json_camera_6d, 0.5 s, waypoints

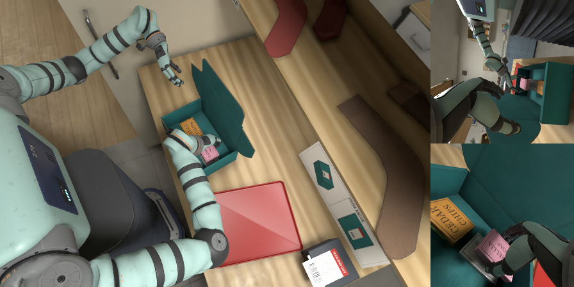R -30 18 917, -2 40 92, 85 -47 23, 50, tips 12 8 105, 18 70 105, 3 70 105. L -125 -228 875, 59 48 65, -11 -75 65, 60, tips 12 -3 105, 18 -76 105, 3 -76 105. Base. Camera 912, 2 -40 -92
{"right": {"position": [-0.030, 0.018, 0.917], "rotation": [-0.520, -0.787, 0.331, 0.854, -0.469, 0.227], "gripper": 0.050, "thumb": [0.012, 0.008, 0.105], "index": [0.018, 0.070, 0.105], "middle": [0.003, 0.070, 0.105]}, "left": {"position": [-0.125, -0.228, 0.875], "rotation": [-0.803, 0.455, 0.385, -0.111, -0.749, 0.653], "gripper": 0.060, "thumb": [0.012, -0.003, 0.105], "index": [0.018, -0.076, 0.105], "middle": [0.003, -0.076, 0.105]}, "base": [0.000, 0.000, 0.000]}

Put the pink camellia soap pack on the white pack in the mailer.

{"right": {"position": [-0.031, 0.031, 0.948], "rotation": [-0.513, -0.791, 0.332, 0.858, -0.462, 0.225], "gripper": 0.036, "thumb": [0.013, 0.014, 0.105], "index": [0.018, 0.066, 0.105], "middle": [0.003, 0.069, 0.105]}, "left": {"position": [-0.125, -0.228, 0.875], "rotation": [-0.803, 0.455, 0.384, -0.111, -0.749, 0.653], "gripper": 0.061, "thumb": [0.012, -0.003, 0.105], "index": [0.018, -0.076, 0.105], "middle": [0.003, -0.076, 0.105]}, "base": [0.000, 0.000, -0.001]}
